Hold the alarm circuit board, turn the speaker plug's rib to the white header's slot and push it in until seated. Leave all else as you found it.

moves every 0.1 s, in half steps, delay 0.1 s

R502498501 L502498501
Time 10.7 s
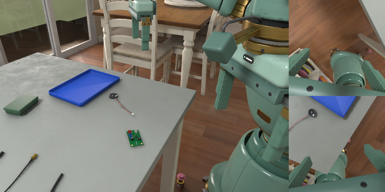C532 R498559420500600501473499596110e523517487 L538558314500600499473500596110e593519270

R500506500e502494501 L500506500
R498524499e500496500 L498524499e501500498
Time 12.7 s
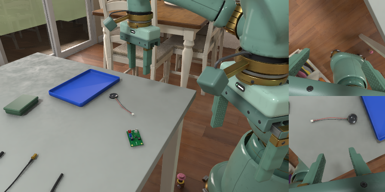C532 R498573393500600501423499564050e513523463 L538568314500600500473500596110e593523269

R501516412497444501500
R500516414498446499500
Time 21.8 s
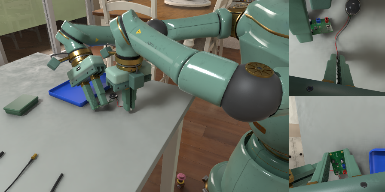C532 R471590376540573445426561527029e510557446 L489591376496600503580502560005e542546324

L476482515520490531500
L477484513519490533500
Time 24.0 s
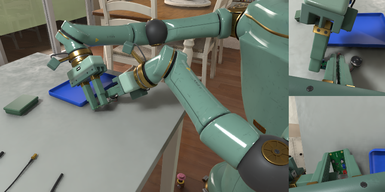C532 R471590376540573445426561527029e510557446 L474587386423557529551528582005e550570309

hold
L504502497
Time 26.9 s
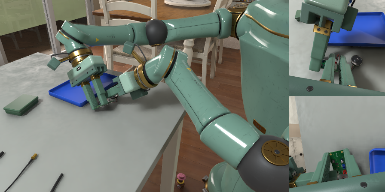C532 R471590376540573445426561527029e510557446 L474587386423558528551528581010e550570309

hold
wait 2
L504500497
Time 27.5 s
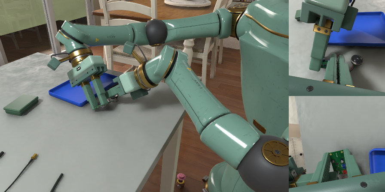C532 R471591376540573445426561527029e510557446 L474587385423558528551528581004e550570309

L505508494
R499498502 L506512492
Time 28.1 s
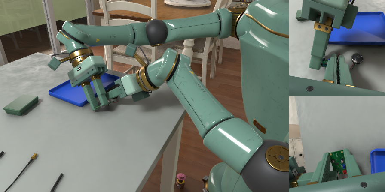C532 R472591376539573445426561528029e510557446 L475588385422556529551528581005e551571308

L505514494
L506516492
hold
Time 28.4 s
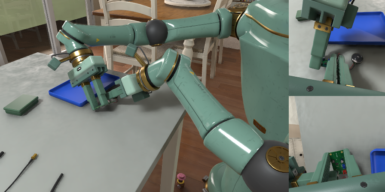C532 R472590376539573445426561528029e510557446 L475588385422556529551528581005e551571307

hold
hold
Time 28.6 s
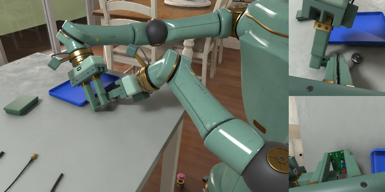C532 R472590376539574445425561528029e510557446 L475588385422555529551528581005e552572307

L506518492496500495500
L507520490496502495500
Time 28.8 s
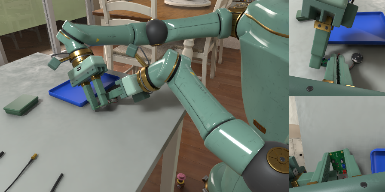C532 R472590376539574445426561528029e510557446 L475588385422555529551528581005e552572307

L507520490
L506518492496502495500
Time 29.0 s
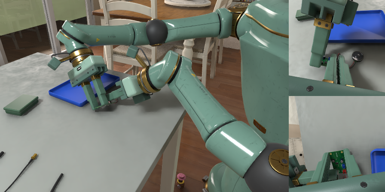C532 R472590376539574445426561528024e510557446 L476589384423556530552529580005e552572307

hold
R503496499
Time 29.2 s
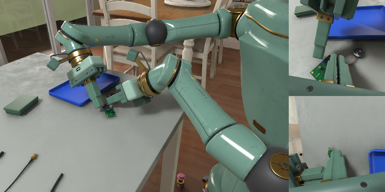C532 R471590376540573445426561527000e510557446 L476591383423557530553530580004e552572306

R503498499 L500500500
hold
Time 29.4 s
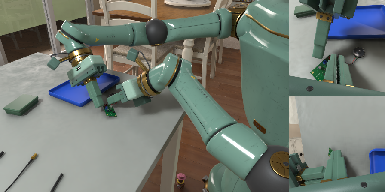C532 R471590376540573445426561527000e510557446 L476591383424557529553530580004e552572306

hold
L502498501
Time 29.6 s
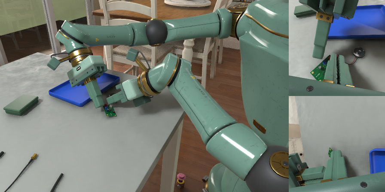C532 R471590376540573445426561528000e510557446 L476591383424558529553530580004e552572306

L502498501500500500505
hold
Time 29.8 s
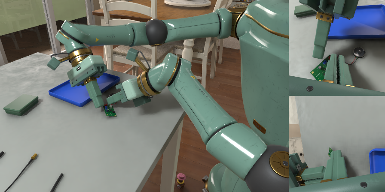C532 R471590376540573445426561528000e510557446 L476591383424558529553530580004e552572306

L503496499
L505492498
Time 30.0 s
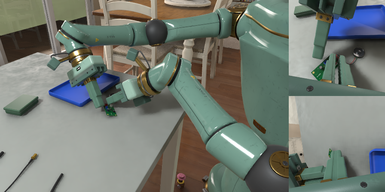C532 R471590376540573445426561527000e510557446 L476591383424558529553530580008e552572306

R502498501 L511486497500500500504
L517480493
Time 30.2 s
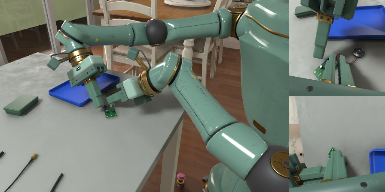C532 R471590376540573445426561527000e510557446 L477589383424558529553529580012e552571305

L528470490500500500538
L541456486
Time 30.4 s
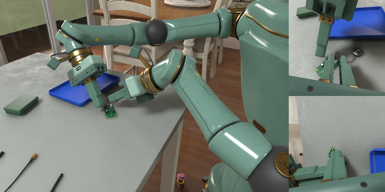C532 R471590376540573445426561527000e510557446 L480586382424558530553529580042e553570303

L550444481
L559434479
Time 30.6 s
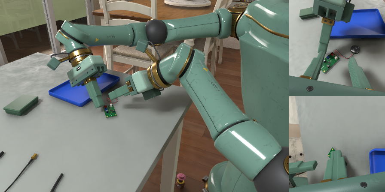C532 R471590376540573445426561527000e510557446 L485581380424557530553529580050e554567300

L557434478
L548444482
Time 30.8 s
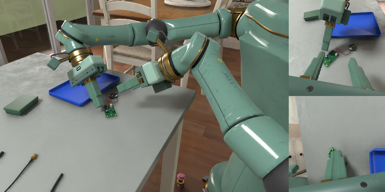C532 R471590376540573445426561527000e510557446 L491573377424557530553529580050e555563297

L533460488
L516480495
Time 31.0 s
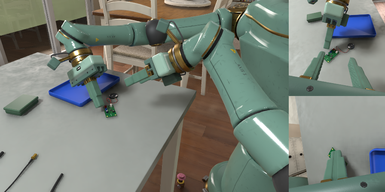C532 R471590376540573445426561527000e510557446 L495569376424557530553529580050e556560295

L505494498
hold
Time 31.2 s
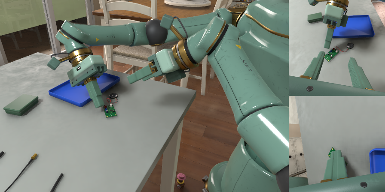C532 R471590376540573445426561527000e510557446 L495568376424557530553529580050e556559294

hold
R500480504
R499460511500500500530
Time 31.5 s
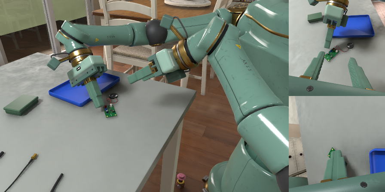C532 R471590376540573445426561527000e510557446 L495568376424558529553529580050e556559294

R505440521
R514428530500500500540
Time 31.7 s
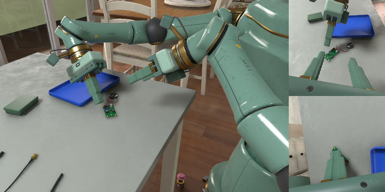C532 R471585377540573445426561528021e509554448 L495568376424558529553529580050e556559294

R523422539500500500530
R529426540
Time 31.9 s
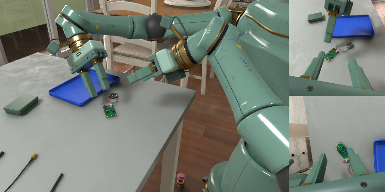C532 R473577381539573445426561528059e509551454 L495568376424558530553529580050e556559294

R531440536
R527458530
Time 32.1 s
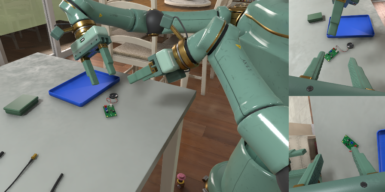C532 R475571384539573444426561528060e509550457 L495568376424558530553529580050e556559294

R516476517
R506492505
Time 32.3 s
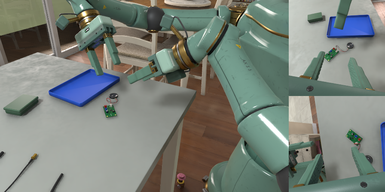C532 R478566388539573444426561528060e509549463 L495568376424558530553529580050e556559294

hold
hold
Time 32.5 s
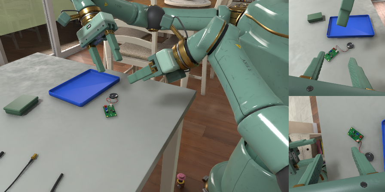C532 R478565388539573445426561528060e509548463 L495568376424558529553529580050e556559294

hold
hold
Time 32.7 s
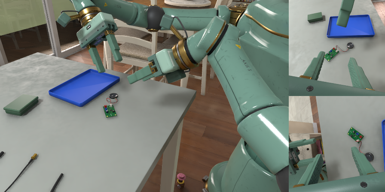C532 R478565388540573445426561528060e509549463 L495568376424558529553529580050e556559294

hold
hold
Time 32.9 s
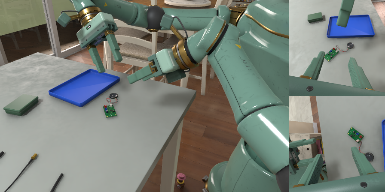C532 R478565388540573445426561528060e509549463 L495568376424558529553529580050e556559294

hold
hold
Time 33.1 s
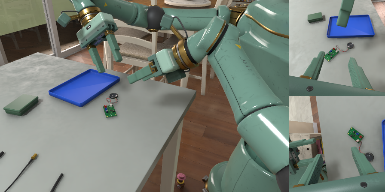C532 R478565388540573445426561528060e509549463 L495568376424558529553529580050e556559294

hold
hold
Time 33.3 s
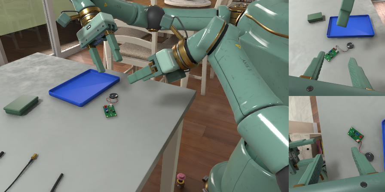C532 R478565388540573445426561528060e509549463 L495568376424558529553529580050e556559294

done
